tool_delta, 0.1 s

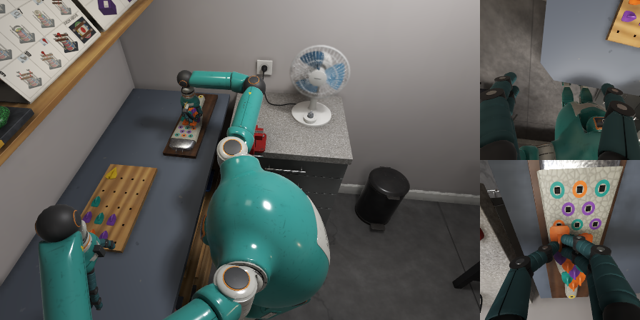R -242 903 1132, 0 99 10, -99 -1 15, 1, tips 0 -9 146, 12 10 147, -12 8 147. L -353 719 298, 0 100 0, -2 0 100, 126, tips 0 75 145, 12 -74 147, -12 -74 147. Base. Camera 1002, -1 73 69, 100 2 0

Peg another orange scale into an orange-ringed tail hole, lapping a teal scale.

R500500505500500500499t500507497i500494498m500493498
